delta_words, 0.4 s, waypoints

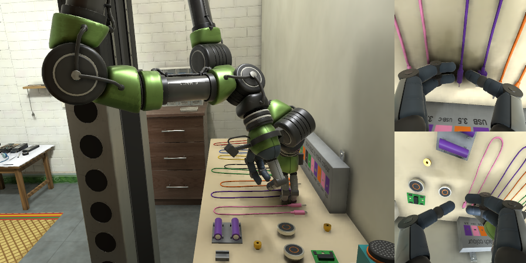R 144 317 640, 11 98 14, -31 -10 95, 17, tips 0 -18 130, 12 16 130, -12 16 130. L 229 425 777, 0 100 -1, 8 1 100, 15, tips 0 16 128, 12 -16 130, -12 -16 130. Base. Camera 1225, -1 27 96, 100 5 0

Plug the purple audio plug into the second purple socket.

R right 1 near 1 ccw 1 open 1t500500500i500500500m500500500 L down 4 tipnear 1 close 8t500498502i500505500m500505500 B500500500
